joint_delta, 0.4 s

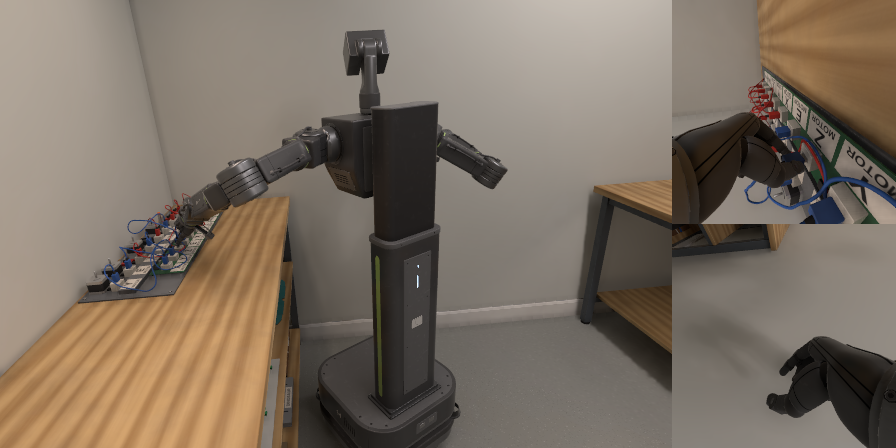R joints -49 38 61 133 68 -48 -58, 342 -498 138, 52 -52 -68, 78 61 12, 17, tips 13 19 104, 13 60 105, 5 36 62, -8 34 55, -18 33 50. L joints 94 124 -119 115 59 -11 -41, 329 575 56, 41 60 -69, -83 56 -1, 5, tips 20 -25 104, 13 -48 105, 6 -38 52, -8 -36 47, -19 -35 43. Torso joints 687. Base. Camera -950 781 526, 79 -50 -36, -55 -83 -6

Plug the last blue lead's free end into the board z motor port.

R500500501502499499502499t500500500i500500500m500500500r500500500l501500499 L550516477505472468529495t497470488i505525486m500502505r500502505l501502503 B500500500
